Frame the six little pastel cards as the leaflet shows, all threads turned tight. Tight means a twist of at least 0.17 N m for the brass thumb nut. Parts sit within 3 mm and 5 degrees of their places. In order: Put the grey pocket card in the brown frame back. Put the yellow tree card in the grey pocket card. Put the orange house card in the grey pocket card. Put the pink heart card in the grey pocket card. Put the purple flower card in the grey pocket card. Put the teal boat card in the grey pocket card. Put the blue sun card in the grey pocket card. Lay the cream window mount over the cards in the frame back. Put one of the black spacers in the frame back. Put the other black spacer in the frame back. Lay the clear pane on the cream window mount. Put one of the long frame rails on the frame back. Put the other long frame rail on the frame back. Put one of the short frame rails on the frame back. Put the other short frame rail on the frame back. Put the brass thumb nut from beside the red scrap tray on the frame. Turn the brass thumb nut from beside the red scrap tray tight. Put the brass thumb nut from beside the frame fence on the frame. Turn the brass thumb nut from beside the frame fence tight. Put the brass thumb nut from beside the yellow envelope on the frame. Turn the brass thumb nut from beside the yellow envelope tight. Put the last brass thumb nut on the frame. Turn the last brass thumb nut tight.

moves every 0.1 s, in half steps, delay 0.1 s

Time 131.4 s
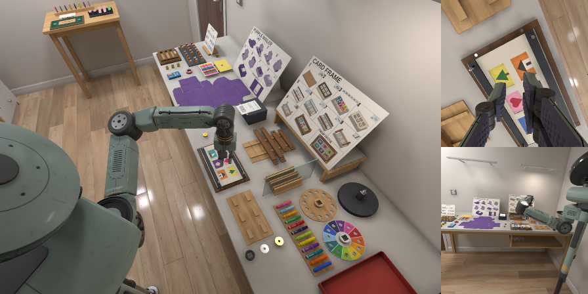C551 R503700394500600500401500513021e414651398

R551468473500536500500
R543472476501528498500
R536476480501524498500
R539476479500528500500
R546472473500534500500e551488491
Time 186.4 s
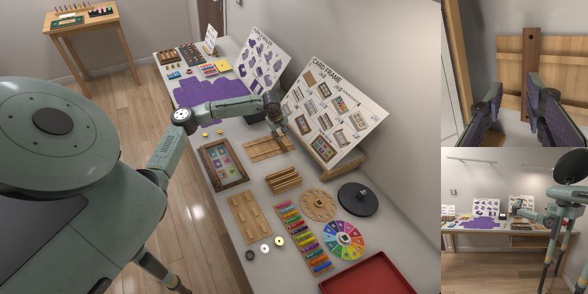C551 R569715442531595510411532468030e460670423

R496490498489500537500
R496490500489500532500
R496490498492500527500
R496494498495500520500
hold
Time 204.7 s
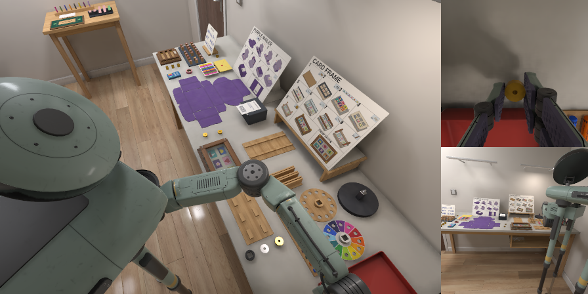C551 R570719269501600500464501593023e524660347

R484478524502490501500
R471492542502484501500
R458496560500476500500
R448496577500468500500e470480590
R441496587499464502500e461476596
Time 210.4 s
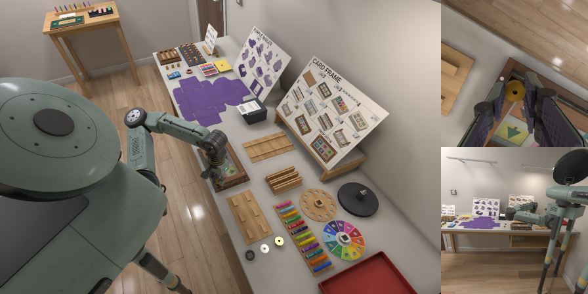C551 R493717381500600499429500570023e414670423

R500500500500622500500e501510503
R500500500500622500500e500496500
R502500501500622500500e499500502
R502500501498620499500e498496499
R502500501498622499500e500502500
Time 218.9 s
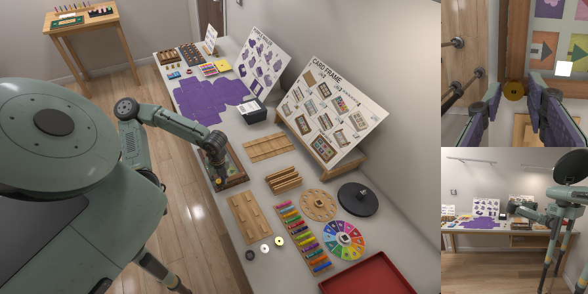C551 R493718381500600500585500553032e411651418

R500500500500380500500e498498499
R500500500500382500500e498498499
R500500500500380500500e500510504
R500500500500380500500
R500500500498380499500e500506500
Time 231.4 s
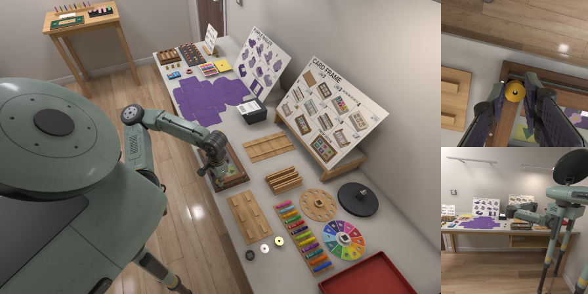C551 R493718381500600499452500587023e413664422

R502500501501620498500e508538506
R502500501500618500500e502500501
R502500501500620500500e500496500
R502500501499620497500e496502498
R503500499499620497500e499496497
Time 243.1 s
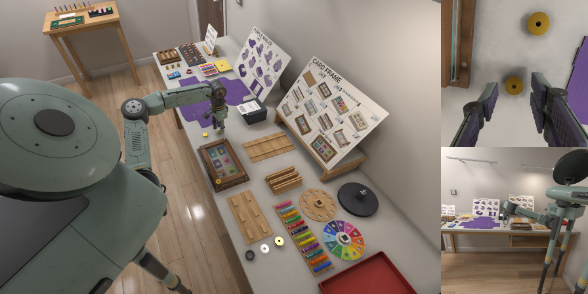C551 R494724463500600500446500584040e414655420

R499518502
R500510500
R500504500
hold
hold
R500500500500500500477
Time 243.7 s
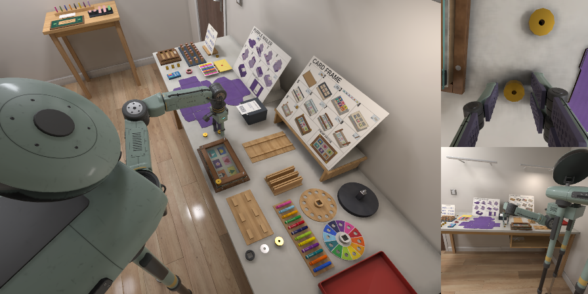C551 R494727463500600500446500584040e414657421

hold
hold
hold
hold
hold
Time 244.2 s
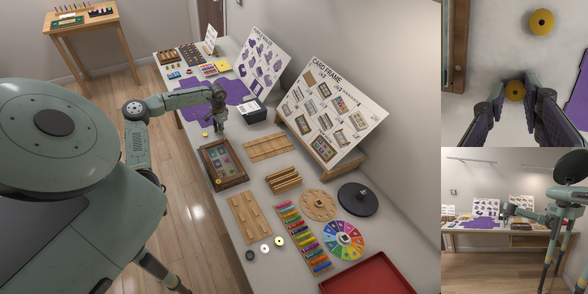C551 R494727463500600500446500584023e414657421

hold
hold
R502482496500494500500e502484496
R504464491500488500500e502472492
R509446477500476500500e501464489
R514440462500464500500e497476492
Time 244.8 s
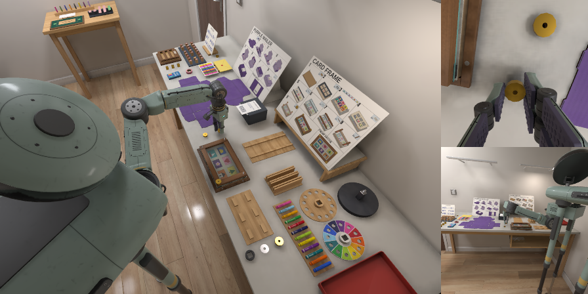C551 R494722462500600500441500581023e414654420

R521444441500450500500e496482494
R528458423499440502500e499492497
R535474408499438502500e504496500
R539488399498438499500e507506503
R539496395498436499500e513508506
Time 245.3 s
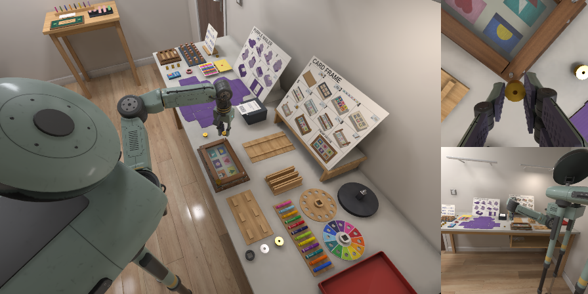C551 R501711443500600501410499543023e414650418

R539500395498436499500e520500505
R539502395498436499500e531506508
R540500393498438499500e537500507
R538500396498438499500e540490504
R538502398500438500500e549502508
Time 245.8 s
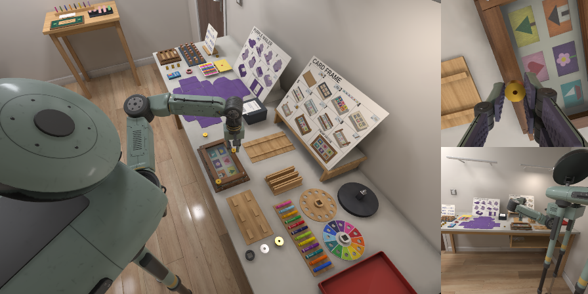C551 R512711415500600500401500487023e420650420

R532504414500448500500e547508509
R527506429498458499500e541496502
R519506451498470499500
R511504468498480499500
R504502487498490499500
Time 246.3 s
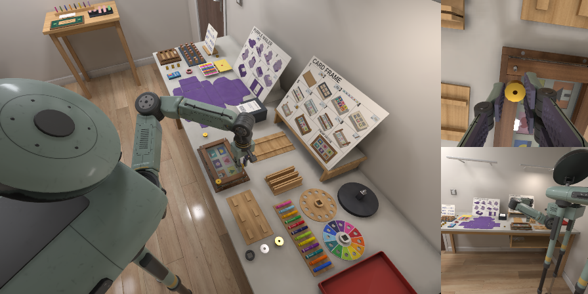C551 R519712396500600500413500450023e431648421

hold
R500500500
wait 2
R504502497
R504504495
R505506494
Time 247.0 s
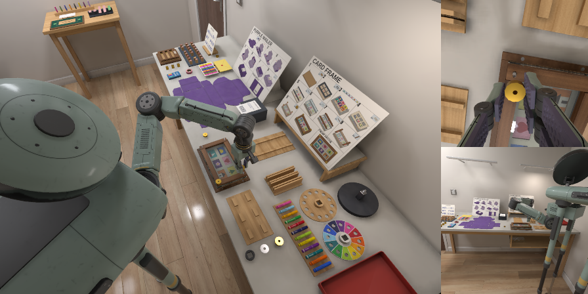C551 R519712395500600500415500448023e432648421

R503506493
R505506494
R505506494
R504508495
R502508496
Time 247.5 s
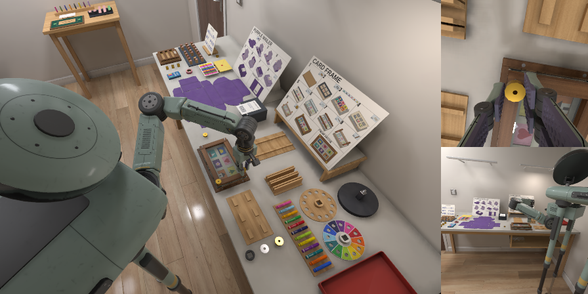C551 R521714393500600500415500448023e435649421

R501508498
R501508498
R500510500
R500508500
hold
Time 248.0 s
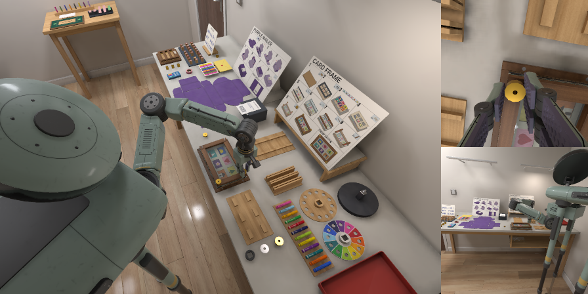C551 R521716392500600500415500448023e435650421

hold
R500500500
hold
R500500500500508500500
R500500500500548500500e503510504
R498500499500594500500
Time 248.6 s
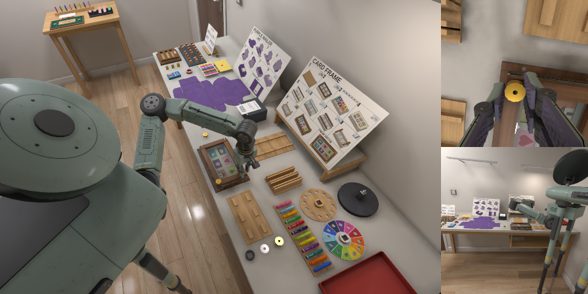C551 R521717392500600500411500453023e435650421

R498500499500614500500
R500500500500620500500e505534509
R500500500500620500500
R500500500500620500500e504530506
R500500500500620500500
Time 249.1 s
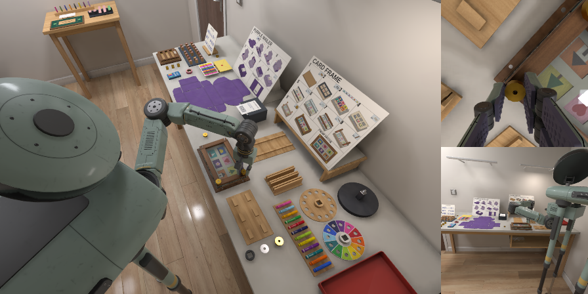C551 R521717392500600500415500553023e436659424

R500500500500620500500e506530505
R500500500500620500500
R500500500500622500500e505526504
R500500500500624500500
R502500501500622500500e505522503
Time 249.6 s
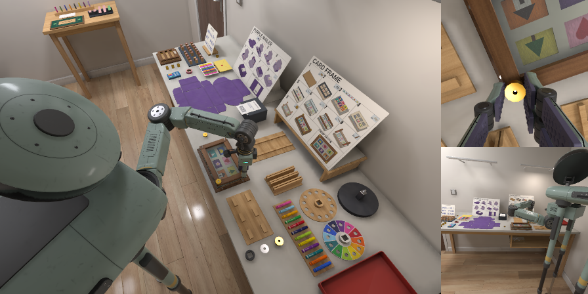C551 R521717392500600500509500600023e437667425

R502500501500620500500
R502500501500620500500e502508501
R502500501498620499500e494486499
R502500501498622499500e494488499
R502500501500620500500
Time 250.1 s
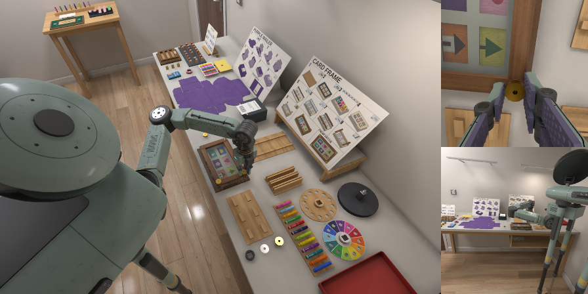C551 R520717392499600500593501537023e438670426

R503500499500622500500e504512502
R503500499500622500500e496486500
R501500498498620499500e496486498
R501500498498622499500
R501500498498622499500e504522502
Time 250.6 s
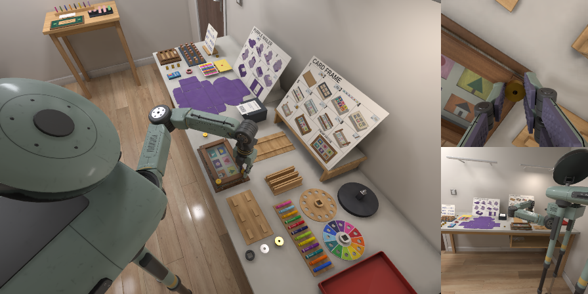C551 R521717392499600500575500433023e438669426

R501500498500622500500e498488499
R501500498500614500500e496480498
R501500498500572500500
hold
hold
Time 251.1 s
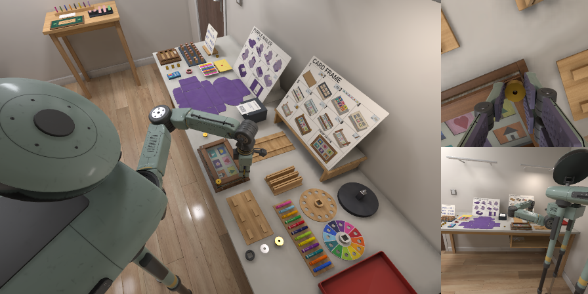C551 R521717392500600500497500400023e438669426

hold
R500500500498452499510
R500500500498402499509e495480497
R500500500500380500500
R500500500502380501500e497472496
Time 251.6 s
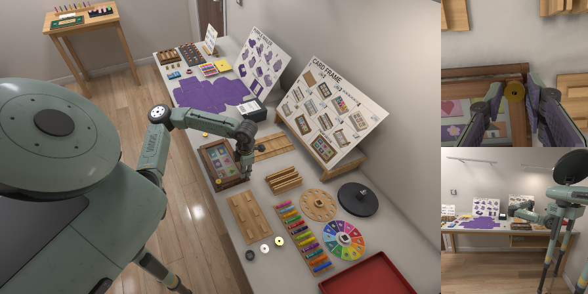C551 R521717392500600500540500408032e437668425

R500500500500380500500e495472496
R498500499500380500500e494468495
R500498500500382500500e494470495
R500500500500380500500e495468493
R500500500500378500500
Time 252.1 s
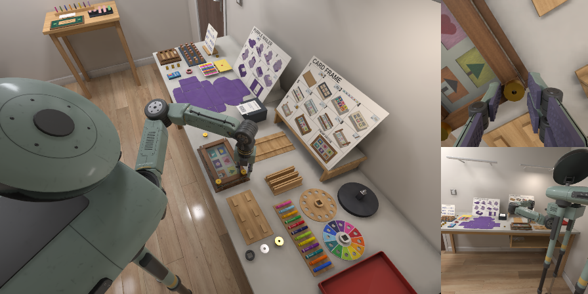C551 R521717392500600500600500494032e436660424

R500500500500380500500e495464491
R500500500500380500500
R500500500500380500500e494464490
R500500500500382500500e497486496
R499500502500382500500
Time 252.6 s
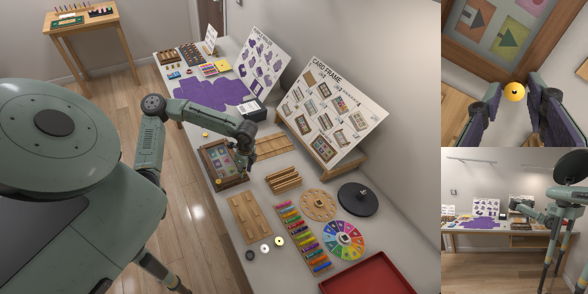C551 R521717392499600500551500586032e436651422

R500500500501382498500e497504501
R500500500500382500500e501510503
R501500498500380500500
R500500500500382500500e500500500
R500500500500382500500
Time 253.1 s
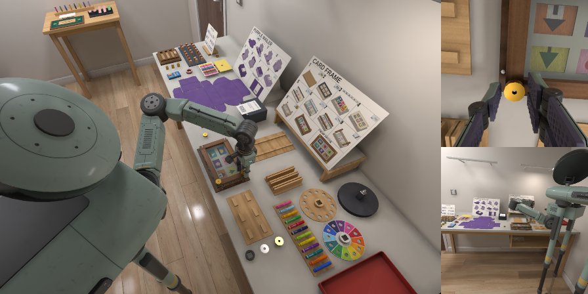C551 R521717392500600500447500585032e435650422

R500500500500380500500e498496499
R500500500500380500500e499506502
R500500500500380500500
R500500500500380500500e501508503
R500498500500396500486
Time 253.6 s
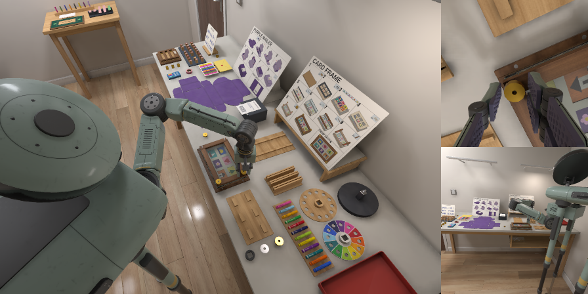C551 R521717392500600500400500493032e435650421

R500500500500478500500
R499500502500564500500
R500500500500610500500
R500500500500620500500e505536509
R500500500500622500500
